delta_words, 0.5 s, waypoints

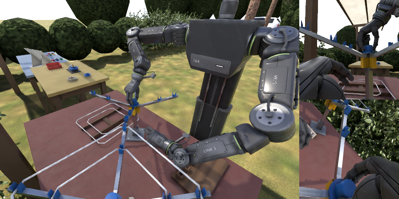R -80 391 630, 2 100 1, -59 2 -81, 25, tips 12 21 104, 20 59 105, 5 59 105, -8 35 47, -18 35 43. L 21 482 489, -21 53 82, 84 53 -12, 40, tips 12 -13 105, 20 -66 105, 5 -65 105, -9 -34 55, -18 -33 50. Base. Camera 641, 0 52 86, 100 -1 0

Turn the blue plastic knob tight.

R up 1 near 2 cw 17 tipleft 1 close 15t503514496i499493498m500493498r500500500l500500500 L right 0 close 1t501500500i499499500r500500500l500500499 B500500500
